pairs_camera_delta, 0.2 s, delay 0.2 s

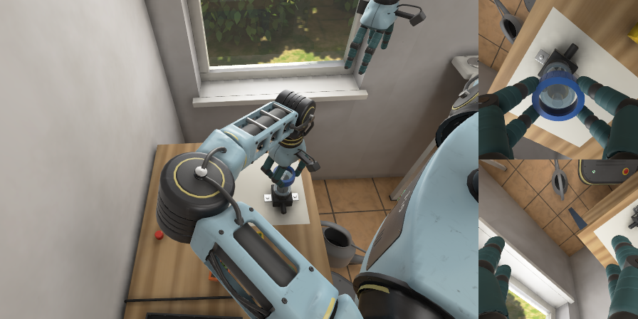R 325 -269 749, 4 61 79, -63 63 -45, 112, tips 19 -66 131, 19 66 131, -19 66 131, -19 -66 131. L 117 36 763, 4 61 79, -81 49 -34, 38, tips 20 27 130, 19 -27 130, -19 -28 131, -19 28 131. Base. Camera 1555, -4 -61 -79

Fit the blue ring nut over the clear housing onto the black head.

R: position x=+0 y=+0 z=+0 rotation rx=+0.1 ry=+0.0 rz=+0.0 | L: position x=+1 y=+3 z=+5 rotation rx=+0.1 ry=+0.4 rz=-0.3 grip=-15 thumb thumb_x=-1 thumb_y=-22 thumb_z=-8 index index_x=+1 index_y=+36 index_z=-16 middle middle_x=+1 middle_y=+38 middle_z=-18 ring ring_x=+1 ring_y=-37 ring_z=-17 | base forward=+0 left=+0 turn_left=+0.0
